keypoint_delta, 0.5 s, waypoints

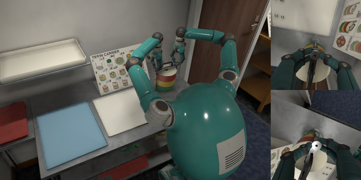R 297 841 1302, 0 100 0, 76 0 -65, 17, tips 0 -18 145, 12 16 146, -12 17 146. L 138 842 1226, 1 100 0, -54 1 84, 17, tips 0 17 144, 12 -17 145, -12 -17 146. Base. Camera 1844, -1 65 76, 100 1 0

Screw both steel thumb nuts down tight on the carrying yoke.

R502500501533501497467501502t500507498i500496499m500495498 L502500500528499489468500512t500494498i500504499m500505498 B500500500
